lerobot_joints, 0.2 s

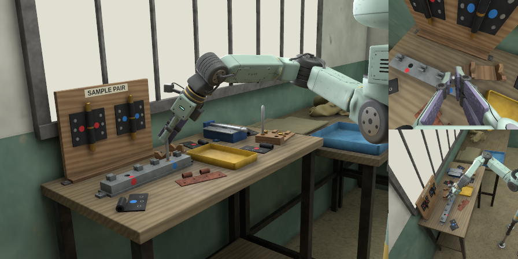R joints 19 103 -80 113 -106 74 60, 678 374 104, 47 38 -79, 64 -77 1, 8. Torso joints 608. Base. Camera -300 841 390, 84 -49 -24, -51 -86 -4
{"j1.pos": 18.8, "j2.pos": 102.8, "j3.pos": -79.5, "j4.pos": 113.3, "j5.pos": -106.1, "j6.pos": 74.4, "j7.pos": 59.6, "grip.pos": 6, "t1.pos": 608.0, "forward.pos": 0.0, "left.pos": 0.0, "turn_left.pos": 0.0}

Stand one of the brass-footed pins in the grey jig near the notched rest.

{"j1.pos": 18.8, "j2.pos": 102.7, "j3.pos": -79.8, "j4.pos": 113.5, "j5.pos": -106.5, "j6.pos": 74.2, "j7.pos": 59.7, "grip.pos": 25, "t1.pos": 607.7, "forward.pos": 0.0, "left.pos": 0.0, "turn_left.pos": 0.0}
